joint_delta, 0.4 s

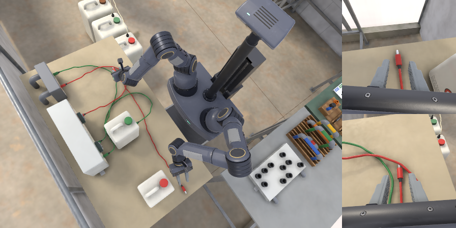R joints -26 39 -47 120 110 -41 141, 372 -434 73, -3 -73 -68, -100 4 0, 34. L joints 17 41 31 120 87 -85 150, 424 313 73, 19 71 -68, 97 -25 0, 34. Torso joints 523. Base. Camera 650 204 1238, -31 -19 -93, -80 58 15

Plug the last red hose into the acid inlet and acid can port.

R504503500500497508504500 L505506501501492499505500 B500500500
